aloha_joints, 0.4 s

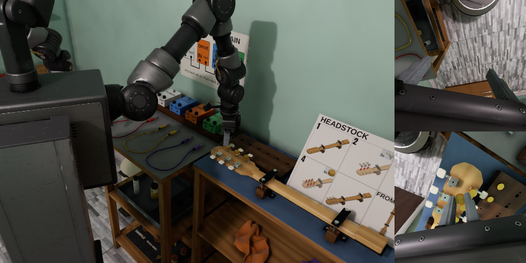R joints -29 138 -62 123 8 8 -134, 207 -615 129, 0 0 -100, 92 -40 0, 18. L joints 129 -14 -128 98 -37 32 -156, 454 -52 211, 0 0 -100, 0 100 0, 110. Torso joints 776. Base. Camera -745 -138 829, 79 -30 -53, -33 -94 3
[2.260, -0.248, -2.235, 1.710, -0.646, 0.557, -2.718, 1.00, -0.502, 2.417, -1.076, 2.149, 0.147, 0.145, -2.341, 0.16, 0.776, 0.000, 0.000, 0.000]

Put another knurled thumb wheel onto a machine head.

[2.261, -0.250, -2.234, 1.710, -0.647, 0.556, -2.716, 1.00, -0.512, 2.391, -1.023, 2.220, 0.105, 0.048, -2.793, 0.00, 0.777, 0.000, 0.000, 0.000]
